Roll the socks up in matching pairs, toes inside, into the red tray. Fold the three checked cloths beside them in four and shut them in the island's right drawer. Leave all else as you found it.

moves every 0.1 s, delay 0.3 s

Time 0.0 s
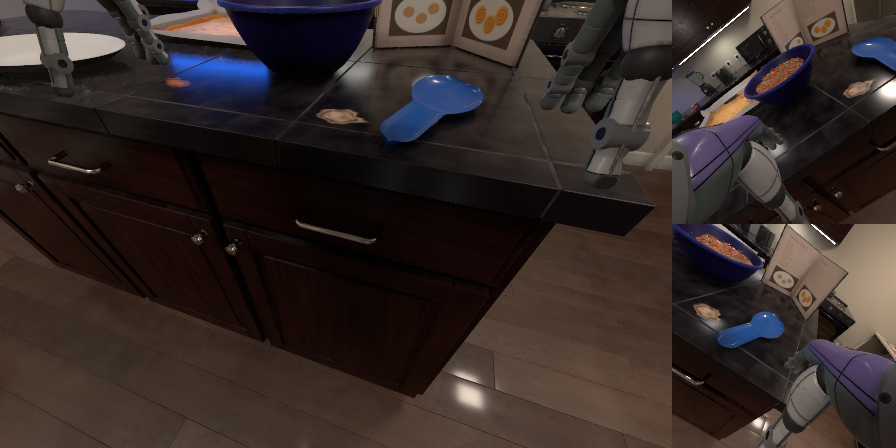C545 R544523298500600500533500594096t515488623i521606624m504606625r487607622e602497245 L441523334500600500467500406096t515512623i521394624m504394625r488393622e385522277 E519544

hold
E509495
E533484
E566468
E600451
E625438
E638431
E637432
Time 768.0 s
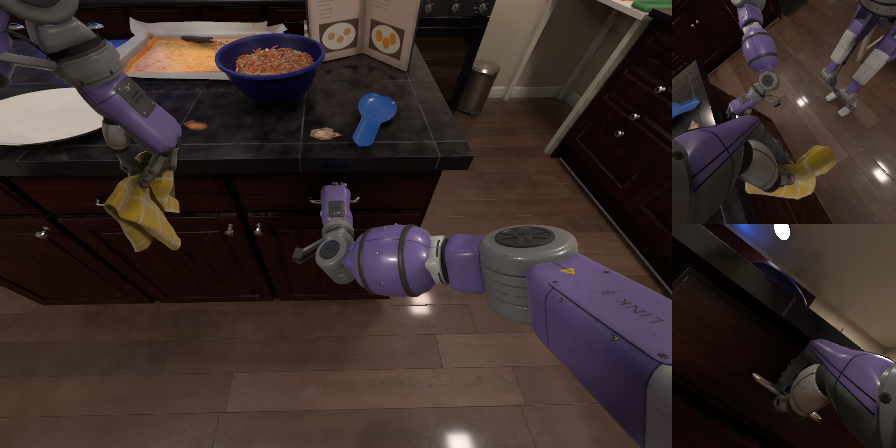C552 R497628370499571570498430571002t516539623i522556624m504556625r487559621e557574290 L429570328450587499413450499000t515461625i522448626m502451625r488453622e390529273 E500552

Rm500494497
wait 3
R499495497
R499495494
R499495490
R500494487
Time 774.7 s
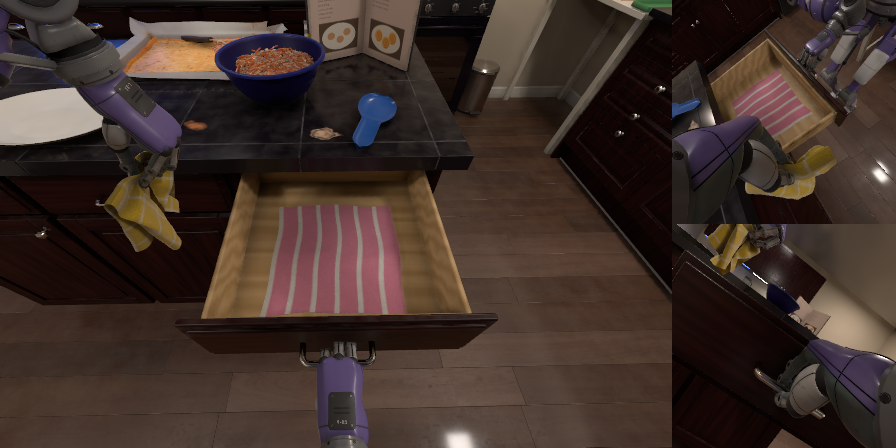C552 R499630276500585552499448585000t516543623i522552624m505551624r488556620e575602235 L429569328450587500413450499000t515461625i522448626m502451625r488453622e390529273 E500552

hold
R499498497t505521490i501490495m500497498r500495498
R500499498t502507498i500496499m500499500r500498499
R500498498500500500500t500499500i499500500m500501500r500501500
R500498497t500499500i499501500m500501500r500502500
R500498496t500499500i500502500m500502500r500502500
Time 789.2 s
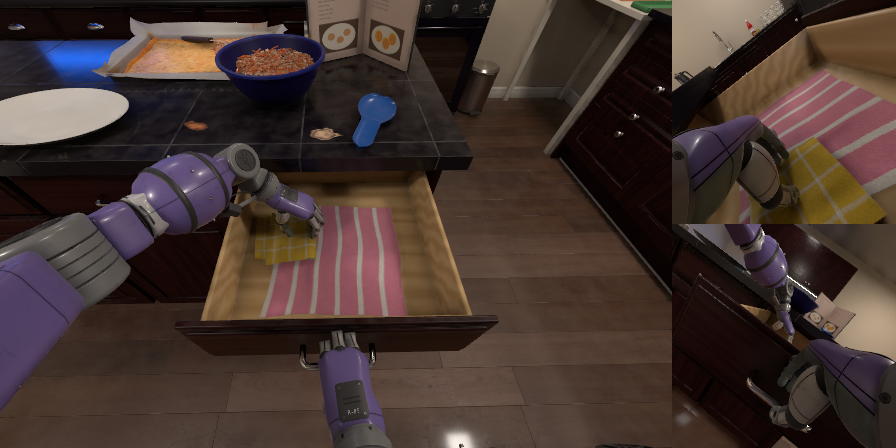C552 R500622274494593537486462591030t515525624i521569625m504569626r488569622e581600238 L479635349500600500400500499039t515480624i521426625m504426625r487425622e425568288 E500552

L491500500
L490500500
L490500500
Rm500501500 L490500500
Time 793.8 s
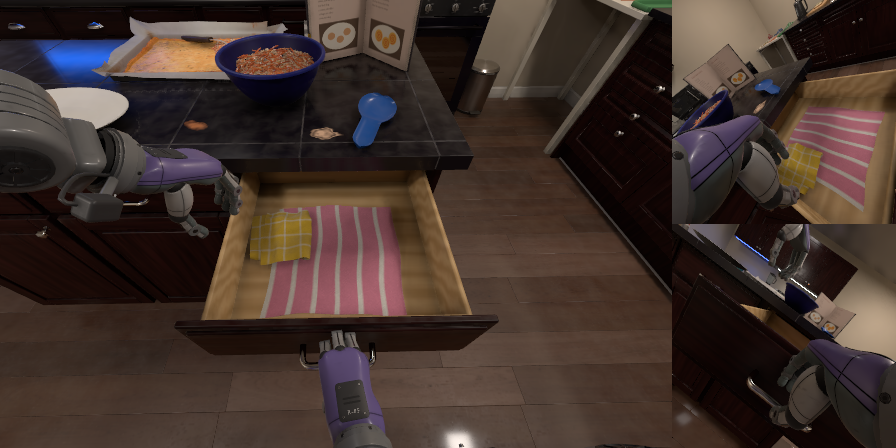C552 R500622273494593537486463592030t515525624i521569625m504570625r488569622e581599234 L456580315500600500444500417039t515480624i521426625m504426625r487426622e380540251 E500552

hold
B499500498
L500502505 B503500495
B502500491
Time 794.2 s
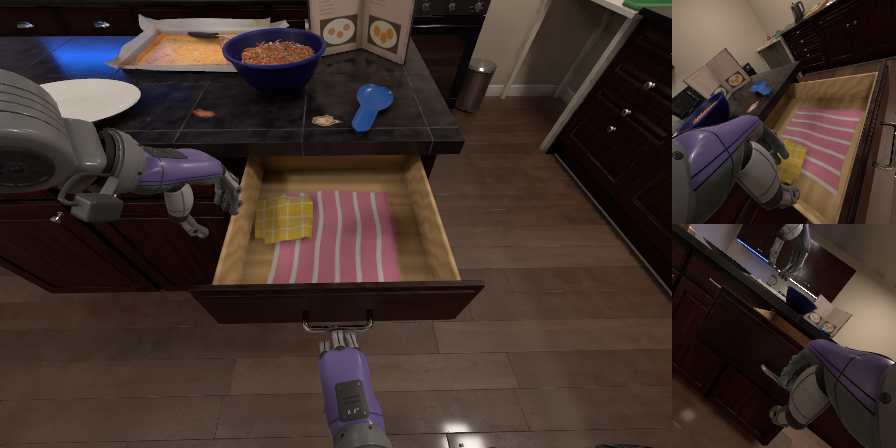C551 R500621274494592538486462591029t515525624i521569625m504569625r488569622e581600239 L456579316500600501444501417039t515480624i521426625m504426625r487426622e380540255 E500551

B500500486
B499500482
B499500479
B500500475
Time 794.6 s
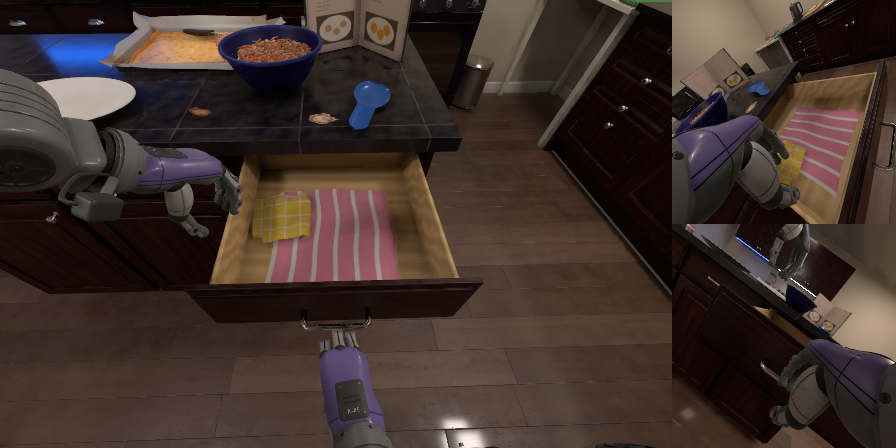C552 R500622274494593537486462592029t515525624i521569625m504569625r488569622e581600237 L456580316500600500444500417039t515480624i521426625m504426625r487426622e380540255 E500552

B500500471
B500500467
B500500464
B500500460
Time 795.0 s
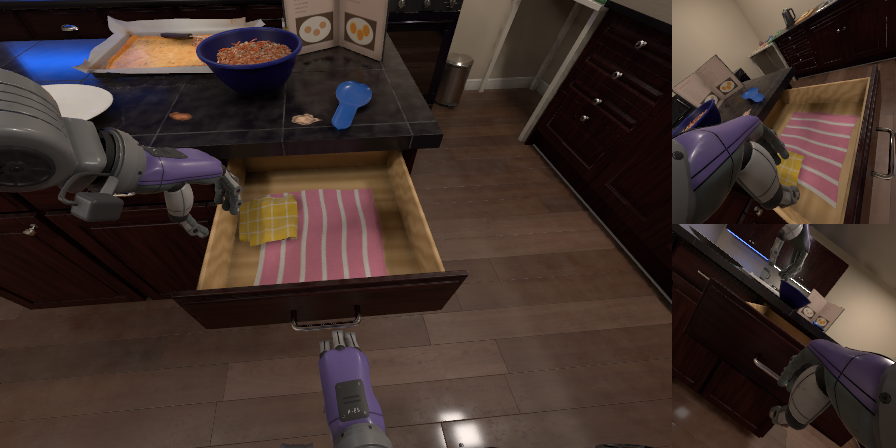C552 R500621274494593537486462592029t515525624i521569625m504569625r488569622e581600237 L456580316500600500444500417039t515480624i521426625m504426625r487426622e381540255 E500552

B500500457
B500500454
B500500450
B500500445
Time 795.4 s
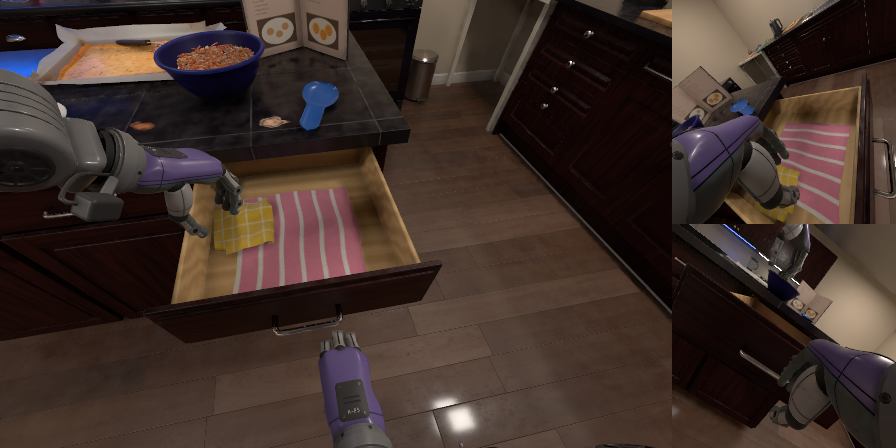C552 R500622274494593537486462592029t515525624i521569625m504569625r488569622e581600236 L456580316500600500444500417039t515480624i521426625m504426625r487426622e381540256 E500552

B500500443
B500500441
B500500437
B500500434
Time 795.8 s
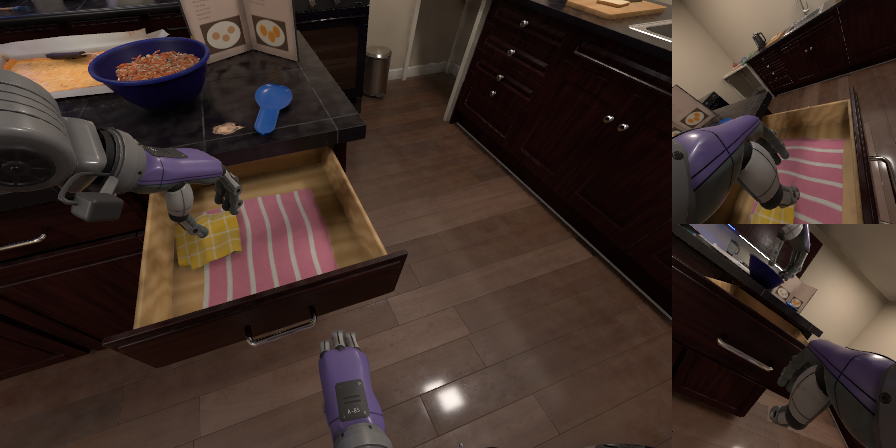C552 R500622274494593537486462592029t515525624i521569625m504569625r488569622e581600236 L456580316500600500444500417039t515480624i521426625m504426625r487426622e381540256 E500552

B500500430
B500500428
B500500428
B500500424
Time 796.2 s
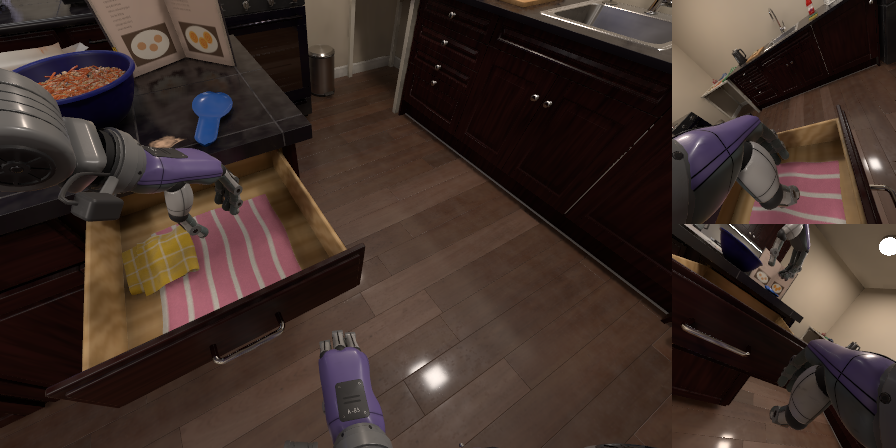C552 R500621274494593537486462592029t515525624i521569625m504569625r488569622e582600235 L456580316500600500444500417039t515480624i521426625m504426625r487426622e381540257 E500552

B500500421
B500500419
B500500419
B500500418
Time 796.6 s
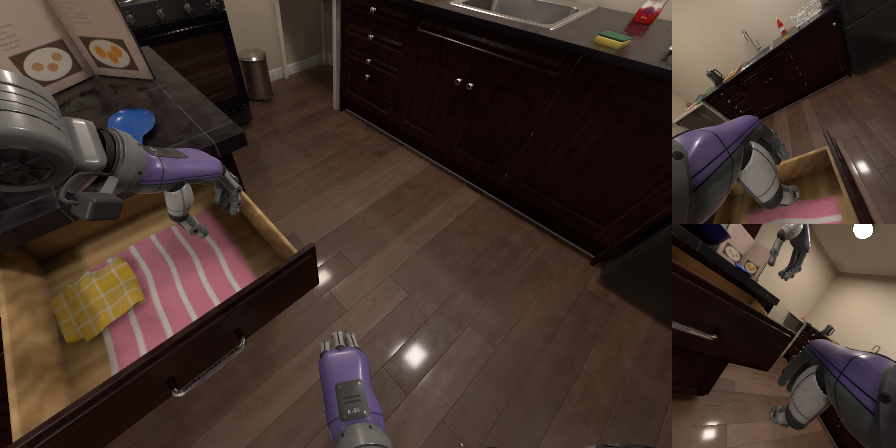C552 R500621274494593537486462592029t515525624i521569625m504569625r488569622e582600235 L456580316500600500444500417039t515480624i521426625m504426625r487426622e381540258 E500552

B500500415
B500500413
B500500411
B500500411
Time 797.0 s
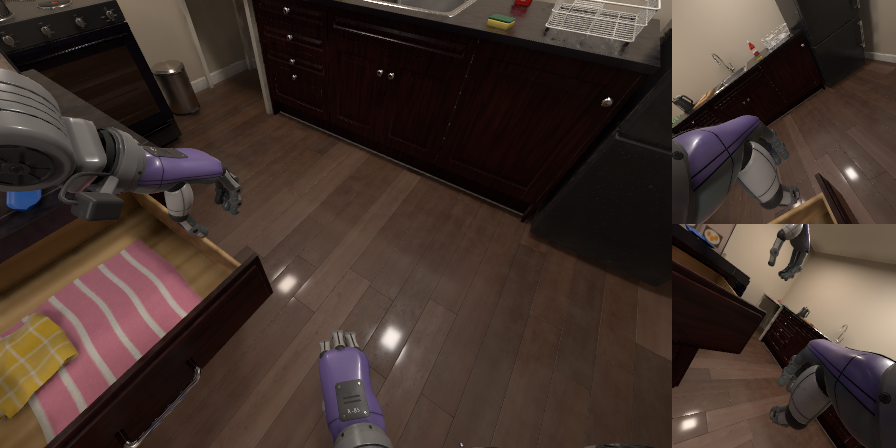C552 R500621274494593537486462592029t515525624i521569625m504569625r488569622e582600235 L456580316500600500444500417039t515480624i521426625m504426625r487426622e381540258 E500552

B500500410
B500500411
B500500408
B500500408
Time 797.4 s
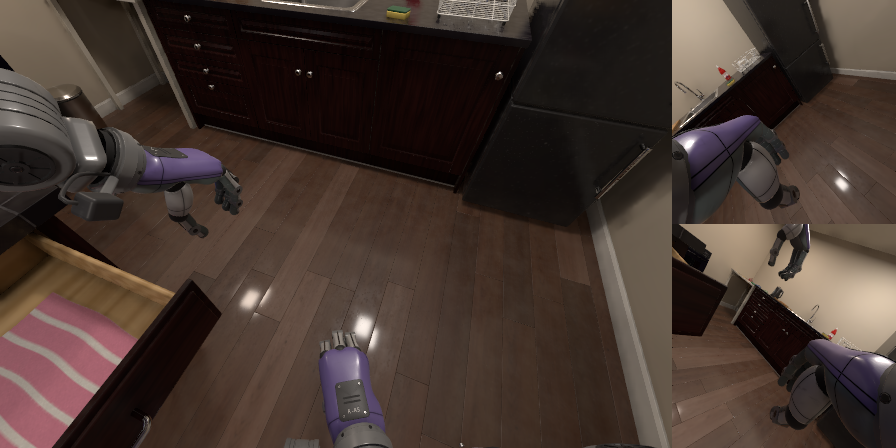C552 R500622274494593537486462592029t515525624i521569625m504569625r488569622e582600235 L456580316500600500444500417039t515480624i521426625m504426625r487426622e381540258 E500552

B500500408
B500500406
B500500407
B500500409
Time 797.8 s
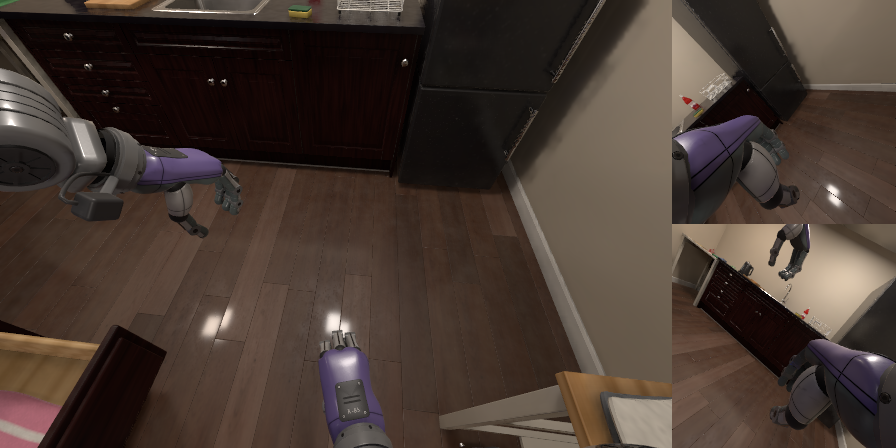C552 R500621274494593537486462592029t515525624i521569625m504569625r488569622e582600235 L456580316500600500444500417039t515480624i521426625m504426625r487426622e382540258 E500552

B500500409
B500500410
B500500409
B500500412
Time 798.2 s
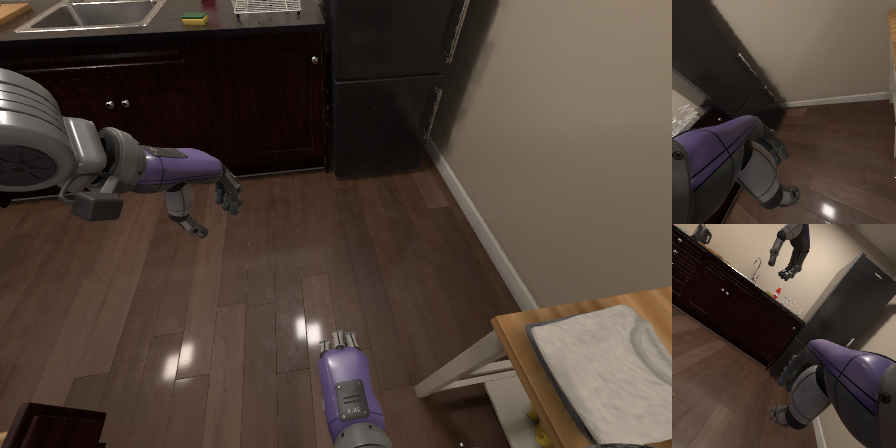C552 R500621274494593537486462592029t515525624i521569625m504569625r488569622e582600235 L456580316500600500444500417039t515480624i521426625m504426625r487426622e382540258 E500552

B500500411
B500500415
B500500415
B500500418
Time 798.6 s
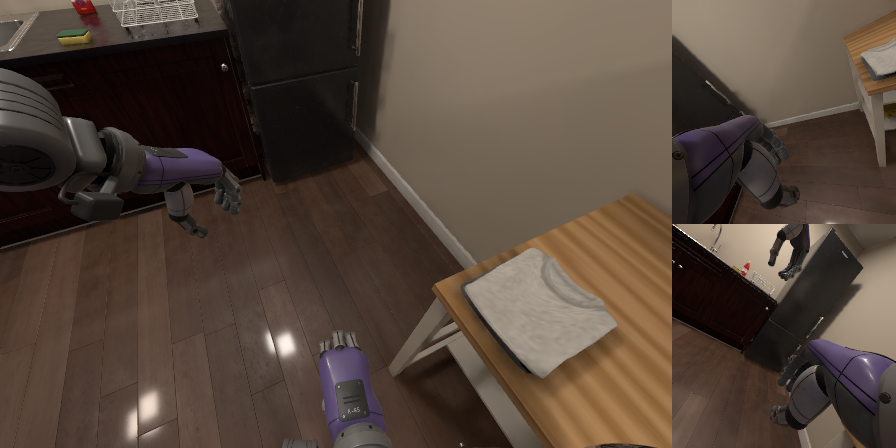C552 R500622274494593537486462592029t515525624i521569625m504569625r488569622e582600235 L456580316500600500444500417039t515480624i521426625m504426625r487426622e381540258 E500552

B500500417
B500500421
B500500421
B500500425
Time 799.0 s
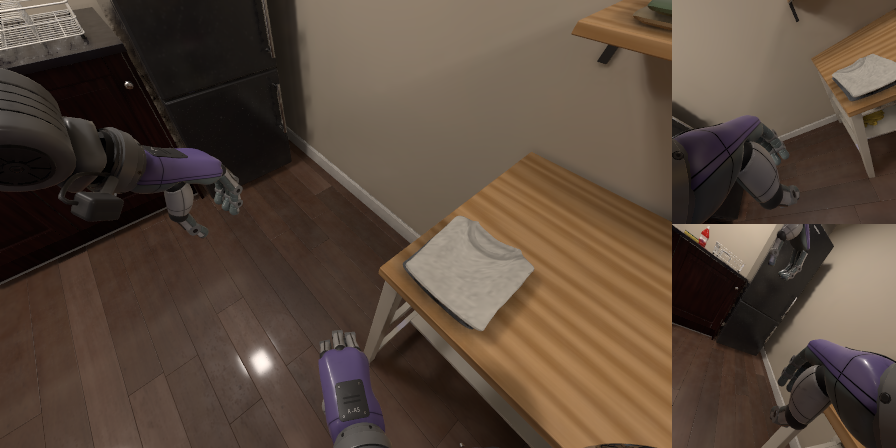C552 R500622274494593537486462592029t515525624i521569625m504569625r488569622e582600235 L456580316500600500444500417039t515480624i521426625m504426625r487426622e381540257 E500552

B500500426
B500500431
B500500431
B500500434
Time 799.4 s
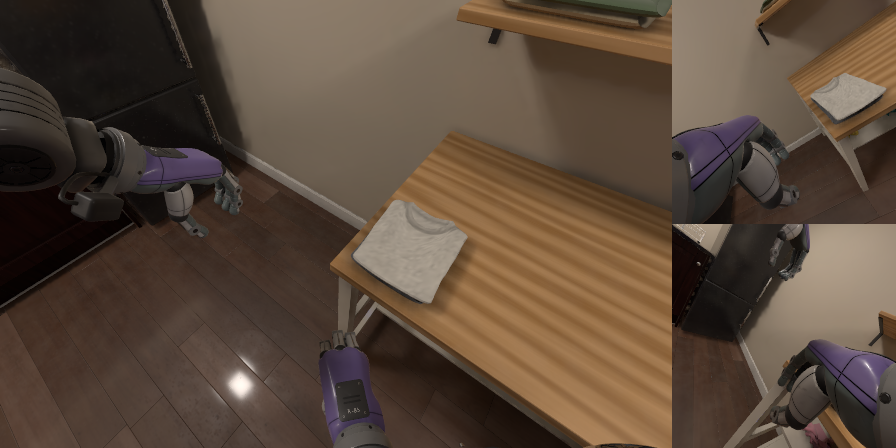C552 R500622274494593537486462592029t515525624i521569625m504569625r488569622e582600236 L456580316500600500444500417039t515480624i521426625m504426625r487426622e381540257 E500552

B500500438
B500500440
B500500444
B500500447
